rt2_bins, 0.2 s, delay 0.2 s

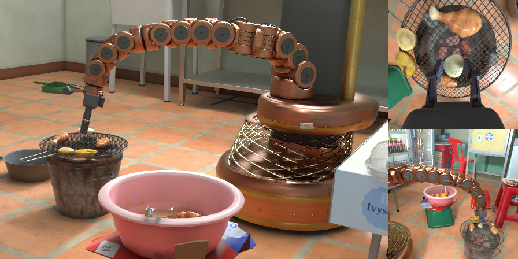R 479 -618 315, 14 -17 -98, -79 -61 0, 45. Camera 2020 677 839, -85 -46 -25, -49 87 5

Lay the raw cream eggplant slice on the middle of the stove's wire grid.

0 128 128 118 128 128 128 138
